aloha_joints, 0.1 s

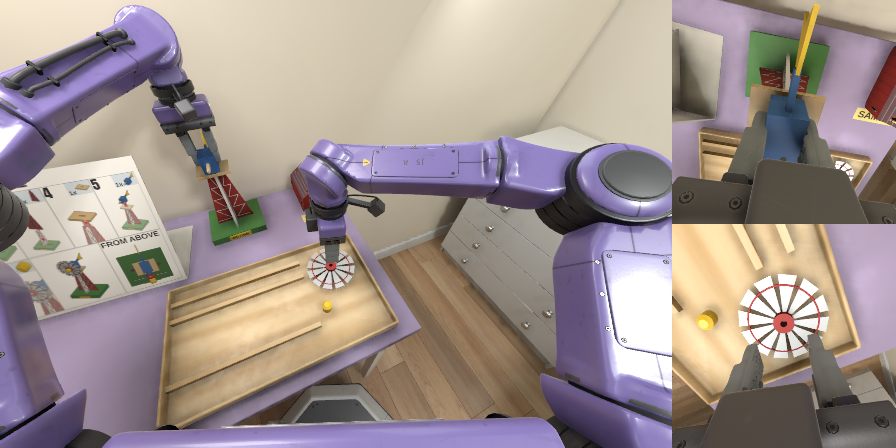R joints 118 19 76 100 85 98 130, 430 2 101, 0 0 -100, 99 11 0, 46. L joints 130 29 53 55 -12 -122 83, 605 288 230, 0 -1 -100, 39 -92 0, 33. Torso joints 582. Base. Camera 128 -2 516, 67 -2 -74, -3 -100 0
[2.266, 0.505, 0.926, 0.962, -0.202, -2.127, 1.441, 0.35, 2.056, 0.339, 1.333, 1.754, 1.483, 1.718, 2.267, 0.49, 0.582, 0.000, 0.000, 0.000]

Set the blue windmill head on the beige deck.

[2.263, 0.504, 0.926, 0.960, -0.200, -2.129, 1.441, 0.25, 2.045, 0.339, 1.328, 1.759, 1.477, 1.706, 2.276, 0.49, 0.581, 0.000, 0.000, 0.000]
